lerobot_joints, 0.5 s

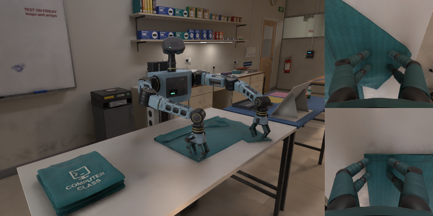R joints 86 34 -101 67 -88 76 27, 578 -224 798, 0 0 -100, -99 -11 0, 37, tips 18 -27 131, 19 27 131, -19 26 131, -19 -27 131. L joints 88 27 -109 47 -78 74 25, 619 267 797, 1 0 -100, 99 11 1, 39, tips 18 27 131, 19 -28 131, -19 -27 131, -19 27 131. Torso joints 623. Base. Camera 1314 -923 1346, -80 53 -27, 56 83 -3
{"right_j1.pos": 86.3, "right_j2.pos": 33.7, "right_j3.pos": -101.4, "right_j4.pos": 67.2, "right_j5.pos": -87.6, "right_j6.pos": 76.1, "right_j7.pos": 27.2, "right_grip.pos": 33, "right_thumb_x.pos": 18.5, "right_thumb_y.pos": -26.9, "right_thumb_z.pos": 130.9, "right_index_x.pos": 18.6, "right_index_y.pos": 26.5, "right_index_z.pos": 131.0, "right_middle_x.pos": -18.6, "right_middle_y.pos": 26.5, "right_middle_z.pos": 131.1, "right_ring_x.pos": -18.6, "right_ring_y.pos": -26.8, "right_ring_z.pos": 131.1, "left_j1.pos": 88.1, "left_j2.pos": 26.6, "left_j3.pos": -108.8, "left_j4.pos": 46.6, "left_j5.pos": -77.6, "left_j6.pos": 74.2, "left_j7.pos": 24.7, "left_grip.pos": 35, "left_thumb_x.pos": 18.3, "left_thumb_y.pos": 27.3, "left_thumb_z.pos": 131.3, "left_index_x.pos": 18.6, "left_index_y.pos": -27.7, "left_index_z.pos": 131.3, "left_middle_x.pos": -18.6, "left_middle_y.pos": -27.3, "left_middle_z.pos": 131.2, "left_ring_x.pos": -18.6, "left_ring_y.pos": 27.2, "left_ring_z.pos": 131.1, "t1.pos": 623.3, "forward.pos": 0.0, "left.pos": 0.0, "turn_left.pos": 0.0}

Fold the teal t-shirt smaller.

{"right_j1.pos": 85.6, "right_j2.pos": 33.0, "right_j3.pos": -101.5, "right_j4.pos": 66.0, "right_j5.pos": -87.7, "right_j6.pos": 75.5, "right_j7.pos": 26.7, "right_grip.pos": 34, "right_thumb_x.pos": 18.5, "right_thumb_y.pos": -27.0, "right_thumb_z.pos": 130.8, "right_index_x.pos": 18.6, "right_index_y.pos": 26.5, "right_index_z.pos": 130.9, "right_middle_x.pos": -18.6, "right_middle_y.pos": 26.7, "right_middle_z.pos": 131.1, "right_ring_x.pos": -18.6, "right_ring_y.pos": -26.4, "right_ring_z.pos": 131.1, "left_j1.pos": 87.4, "left_j2.pos": 25.9, "left_j3.pos": -108.7, "left_j4.pos": 45.1, "left_j5.pos": -77.5, "left_j6.pos": 74.0, "left_j7.pos": 24.0, "left_grip.pos": 36, "left_thumb_x.pos": 18.3, "left_thumb_y.pos": 27.5, "left_thumb_z.pos": 131.3, "left_index_x.pos": 18.6, "left_index_y.pos": -27.9, "left_index_z.pos": 131.3, "left_middle_x.pos": -18.6, "left_middle_y.pos": -27.9, "left_middle_z.pos": 131.2, "left_ring_x.pos": -18.6, "left_ring_y.pos": 27.9, "left_ring_z.pos": 131.1, "t1.pos": 623.1, "forward.pos": 0.0, "left.pos": 0.0, "turn_left.pos": 0.0}
